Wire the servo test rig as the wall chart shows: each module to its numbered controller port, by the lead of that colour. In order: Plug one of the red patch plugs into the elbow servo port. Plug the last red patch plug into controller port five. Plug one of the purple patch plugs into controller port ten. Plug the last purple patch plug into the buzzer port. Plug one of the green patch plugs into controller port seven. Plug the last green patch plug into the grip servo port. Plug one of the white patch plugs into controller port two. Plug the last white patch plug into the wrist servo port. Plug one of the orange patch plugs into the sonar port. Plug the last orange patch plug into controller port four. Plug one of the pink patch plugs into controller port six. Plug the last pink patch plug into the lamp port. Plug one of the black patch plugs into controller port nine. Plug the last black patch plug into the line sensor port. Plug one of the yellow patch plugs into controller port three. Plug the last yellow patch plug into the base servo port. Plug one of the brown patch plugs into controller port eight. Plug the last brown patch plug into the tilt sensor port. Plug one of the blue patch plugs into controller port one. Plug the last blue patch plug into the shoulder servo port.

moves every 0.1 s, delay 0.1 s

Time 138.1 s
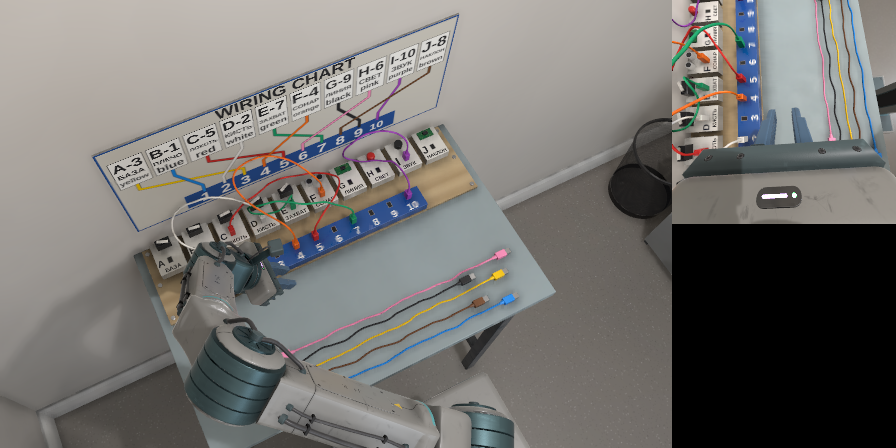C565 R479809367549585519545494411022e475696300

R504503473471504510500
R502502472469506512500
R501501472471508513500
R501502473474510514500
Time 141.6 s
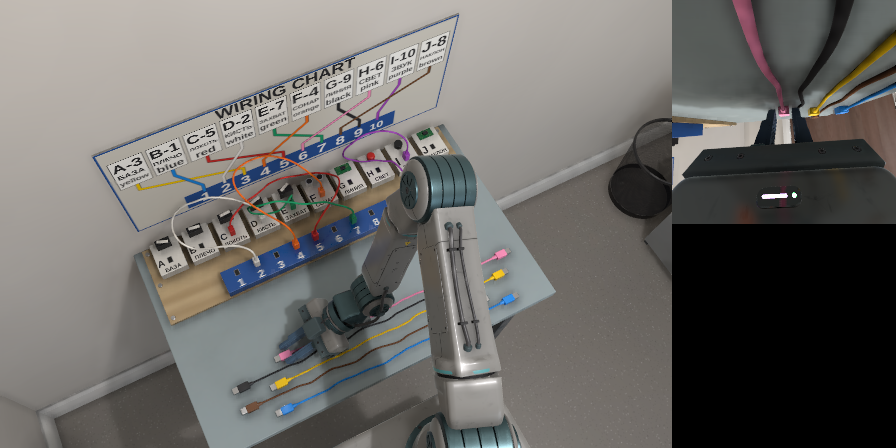C565 R476837340426557464544500410019e540718371

R500499500
hold
hold
hold
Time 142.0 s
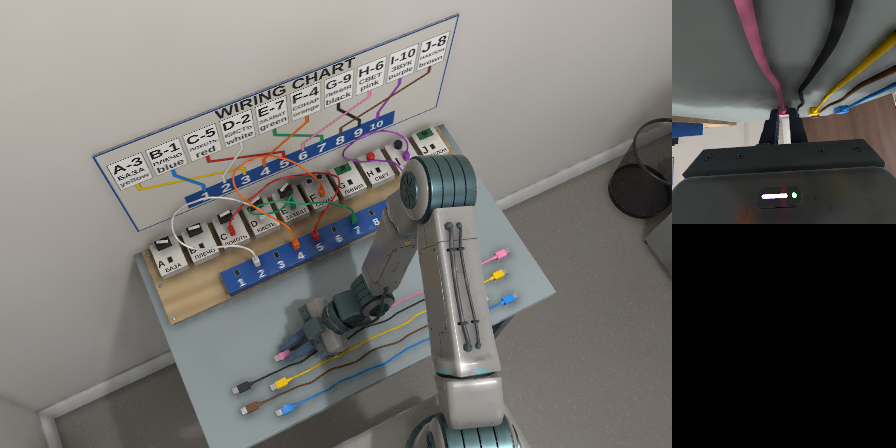C565 R476837340426557464544500410014e540718371

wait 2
R500490500
R500478500501499499500
R502467500503495494500
R503461501506491489500
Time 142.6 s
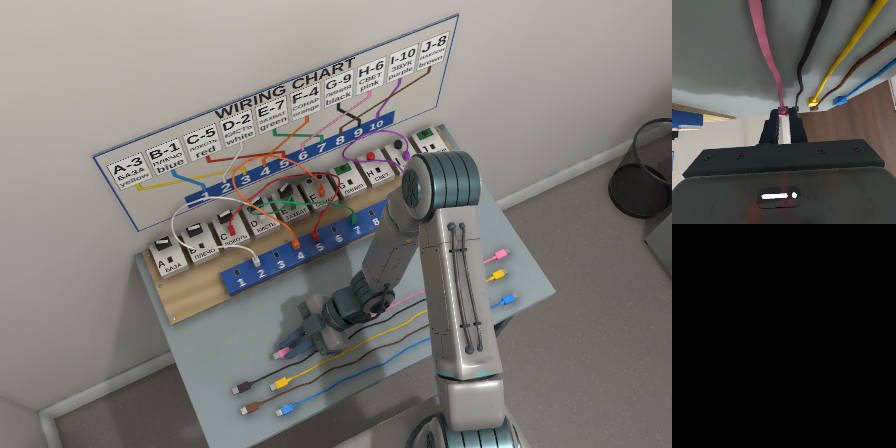C565 R477829340429561463546500411014e539708366

R504455503509488485500
R505450504511487484500
R505447507512488483500
R506448510512489483500
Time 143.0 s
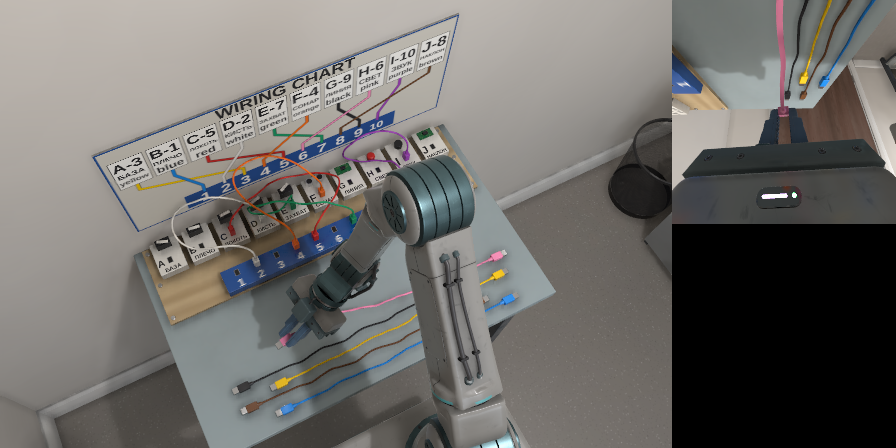C565 R479808342452580464561501421014e528678341

R508452520513490484500
R510458532514491485500
R513469545514493485500
R514480553514495485500
